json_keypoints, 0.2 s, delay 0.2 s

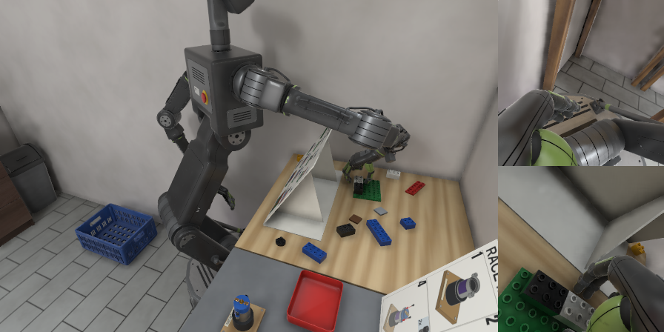R 418 -299 803, 8 2 -100, -67 74 -4, 46, tips 15 16 124, 24 76 125, 7 77 125, -10 40 61, -22 40 55. L -9 111 556, -35 -70 -63, -94 27 21, 96, tips 15 12 123, 21 -106 124, 4 -106 125, -12 -107 122, -28 -104 102. Base. Camera -365 -948 1464, 37 76 -53, 89 -46 -4
{"right": {"points": [407.5, -301.2, 922.8, 439.6, -322.8, 804.6, 395.4, -274.5, 801.9], "thumb": [15.0, 15.8, 124.3], "index": [23.9, 76.1, 125.2], "middle": [6.5, 76.7, 125.3], "ring": [-9.9, 40.3, 61.3], "little": [-21.7, 39.6, 55.0]}, "left": {"points": [32.8, 194.8, 631.6, -63.1, 126.9, 568.7, 45.6, 95.3, 543.9], "thumb": [15.2, 12.0, 123.1], "index": [21.1, -105.7, 124.2], "middle": [4.0, -106.3, 125.3], "ring": [-12.5, -106.8, 121.6], "little": [-28.0, -104.4, 102.2]}, "base": [0.0, 0.0, 0.000]}

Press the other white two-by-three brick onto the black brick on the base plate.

{"right": {"points": [412.4, -298.5, 973.3, 439.5, -322.4, 854.5, 401.6, -271.1, 852.7], "thumb": [15.4, 17.3, 124.3], "index": [23.9, 76.3, 125.0], "middle": [6.6, 76.6, 125.3], "ring": [-9.9, 40.4, 64.1], "little": [-21.4, 39.0, 59.2]}, "left": {"points": [32.8, 194.9, 631.5, -63.1, 127.0, 568.7, 45.6, 95.3, 543.8], "thumb": [15.0, 11.9, 123.1], "index": [21.1, -105.6, 124.2], "middle": [3.9, -106.2, 125.3], "ring": [-12.6, -106.9, 121.5], "little": [-28.1, -104.4, 102.2]}, "base": [-0.1, 0.0, 0.000]}
